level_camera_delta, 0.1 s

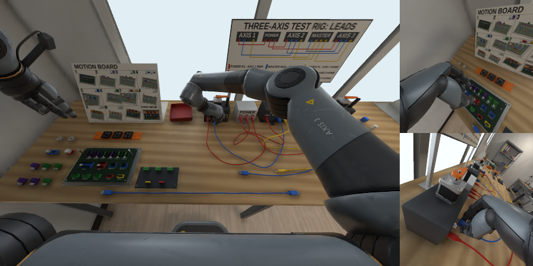R 78 505 493, 6 99 13, 100 -6 0, 7, tips 16 35 124, 25 58 124, 6 58 126, -14 43 56. L -398 275 299, 25 97 -2, 88 -23 -42, 20, tips 16 -28 124, 25 -65 124, 6 -65 124, -13 -41 66. Base. Camera 558, 0 78 62, 100 0 0

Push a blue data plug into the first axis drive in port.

R501501501500500500493t504530487i499486494m500483491r500500500 L500500501t500500500i500499500m500499500r500500500 B500500500
